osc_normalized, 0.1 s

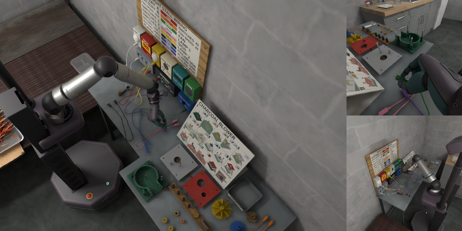R 503 -333 100, 25 -56 -79, -91 -40 0, 1, tips 16 35 124, 16 58 125, 6 45 62, -10 43 56, -22 42 50. Base. Camera 27 -1000 1634, 32 39 -87, 79 -61 1

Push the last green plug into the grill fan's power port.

[0.046, 0.010, 0.033, -0.010, -0.004, 0.110, 1.00, 0.000, 0.000, 0.000, 0.000, 0.000, 0.000, 0.000, 0.000, 0.000, 0.000, 0.000, 0.000, 0.000, 0.000, 0.000, 0.000, 0.000, 0.000]
